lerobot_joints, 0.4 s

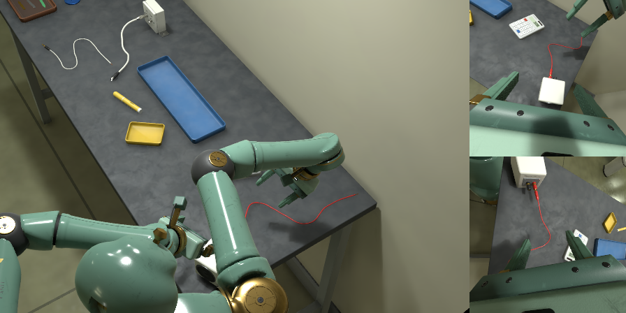R joints 104 -2 104 96 -32 -136 10, 440 -437 149, 23 51 -83, 71 49 50, 70. L joints 104 -8 -102 105 -150 66 57, 375 -223 172, 40 -59 -71, -83 -56 0, 110. Torso joints 331. Base. Camera -378 -28 1414, 59 -22 -78, -35 -94 0
{"right_j1.pos": 104.4, "right_j2.pos": -1.5, "right_j3.pos": 104.3, "right_j4.pos": 96.1, "right_j5.pos": -32.1, "right_j6.pos": -136.2, "right_j7.pos": 9.6, "right_grip.pos": 63, "left_j1.pos": 103.5, "left_j2.pos": -8.1, "left_j3.pos": -102.1, "left_j4.pos": 104.7, "left_j5.pos": -149.9, "left_j6.pos": 65.9, "left_j7.pos": 57.0, "left_grip.pos": 100, "t1.pos": 331.2, "forward.pos": 0.0, "left.pos": 0.0, "turn_left.pos": 0.0}

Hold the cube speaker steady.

{"done": true}
